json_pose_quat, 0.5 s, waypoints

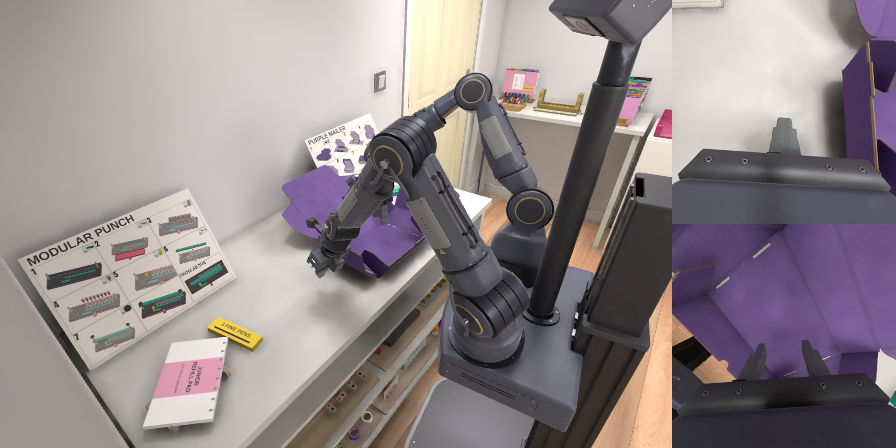R 487 -163 930, -7 2 -100, 81 -58 -7, 51. L 522 136 894, 44 -8 -90, -25 -97 -4, 0. Base. Camera -9 797 1594, 49 -69 -54, -84 -54 -6
{"right": {"position": [0.487, -0.163, 0.930], "rotation": [0.025, -0.890, -0.455, 0.027], "gripper": 0.051}, "left": {"position": [0.522, 0.136, 0.894], "rotation": [0.011, 0.965, -0.128, 0.228], "gripper": 0.000}, "base": [0.000, 0.000, 0.000]}

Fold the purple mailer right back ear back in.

{"right": {"position": [0.516, -0.212, 0.962], "rotation": [0.021, -0.954, -0.283, 0.097]}, "left": {"position": [0.514, 0.093, 0.991], "rotation": [0.006, 0.939, -0.297, 0.174], "gripper": 0.002}}
